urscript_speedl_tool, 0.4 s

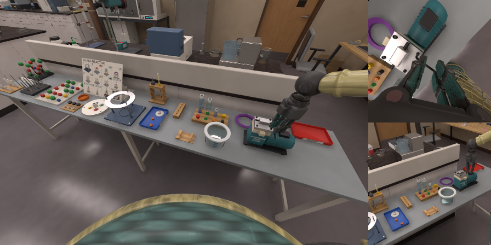R 451 476 429, 0 100 0, 5 0 -100, 24. Base. Head 0 46. Camera 695, 0 72 70, 100 0 0

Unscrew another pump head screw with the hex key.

speedl(in_tool([0.000, 0.002, 0.000, 0.00, -0.01, 2.08]), a=5)
rq_move(200)
set_base([0.000, 0.000, 0.000])
set_head([0.00, 0.00])
